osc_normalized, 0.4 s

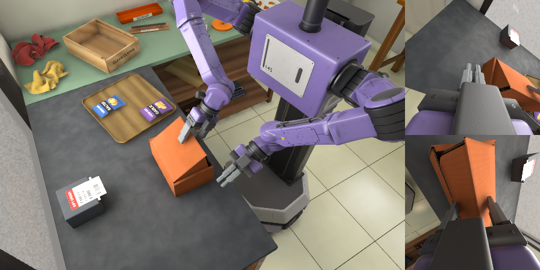R 474 -70 128, 55 -8 -83, 82 -13 55, 66. L 498 133 142, 82 -11 -56, 7 -96 29, 9. Base. Camera 821 450 934, -38 -49 -78, -79 61 0

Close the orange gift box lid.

[-0.030, -0.003, -0.001, 0.025, 0.272, 0.029, -0.71, 0.123, 0.013, 0.024, -0.142, 0.199, 0.137, 0.83, 0.000, 0.000, 0.000]
